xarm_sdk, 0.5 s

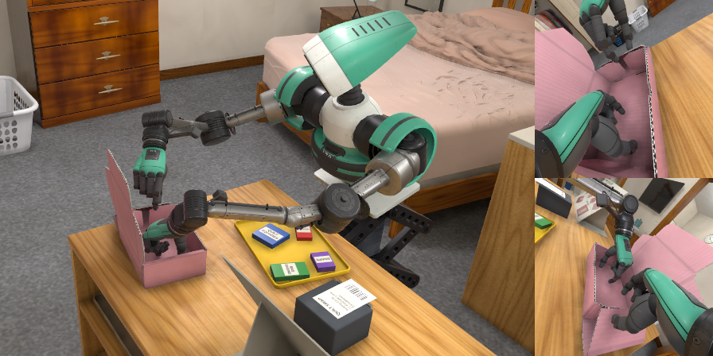R 655 -65 903, 15 25 -96, 54 79 29, 27, tips 15 16 124, 16 72 124, 6 44 72, -10 40 64, -21 40 57. L 694 73 837, -3 -2 -100, -30 96 -1, 37, tips 14 -10 124, 15 -80 125, 6 -43 73, -10 -40 65, -21 -40 58. Base. Camera 1216 1120 1717, -53 -69 -49, -82 57 7
right.set_servo_cartesian([655.1, -65.0, 902.8, 163.1, -0.8, 145.9])
right.set_gripper_position(240)
right.move_thumb(14.6, 15.7, 124.2)
right.move_index(16.2, 71.7, 124.4)
right.move_middle(6.3, 43.8, 72.2)
right.move_ring(-9.9, 40.3, 63.8)
right.move_little(-21.1, 39.6, 57.4)
left.set_servo_cartesian([694.4, 72.8, 836.8, -179.6, -1.6, -162.8])
left.set_gripper_position(325)
left.move_thumb(14.4, -9.7, 123.9)
left.move_index(14.9, -79.6, 124.9)
left.move_middle(6.4, -43.4, 72.8)
left.move_ring(-9.9, -40.2, 64.8)
left.move_little(-21.4, -39.5, 58.3)
base.move(0.0, 0.0, 0.0)

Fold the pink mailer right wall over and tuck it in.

right.set_servo_cartesian([662.8, -62.6, 868.6, 176.4, 7.8, 146.1])
right.set_gripper_position(342)
right.move_thumb(15.7, 10.7, 124.2)
right.move_index(15.1, 81.8, 125.2)
right.move_middle(6.4, 43.8, 74.2)
right.move_ring(-9.9, 40.2, 66.4)
right.move_little(-21.3, 39.0, 60.0)
left.set_servo_cartesian([695.3, 74.8, 817.6, -179.4, -2.3, -162.8])
left.set_gripper_position(311)
left.move_thumb(15.5, -12.0, 124.4)
left.move_index(15.2, -80.9, 125.7)
left.move_middle(6.4, -43.4, 73.0)
left.move_ring(-9.9, -40.2, 64.9)
left.move_little(-20.7, -39.7, 57.7)
base.move(0.1, 0.0, 0.0)
